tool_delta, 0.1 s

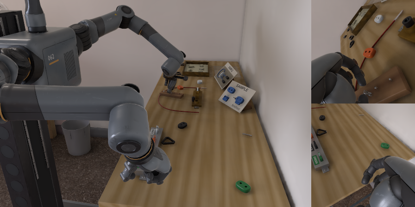R -43 440 551, -38 90 24, 86 24 46, 24, tips 17 19 107, 26 74 109, 6 44 75, -13 40 66. L 72 563 1449, -17 97 18, -23 14 -96, 6, tips 17 -31 107, 25 -62 109, 6 -44 74, -13 -40 66. Base. Camera 592, -1 40 91, 100 2 0

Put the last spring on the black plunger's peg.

R500500500500500500499t500500500i500500500m500500500r500500500 L500501504500500500501t500500500i500500500m500500500r500500500 B500500500
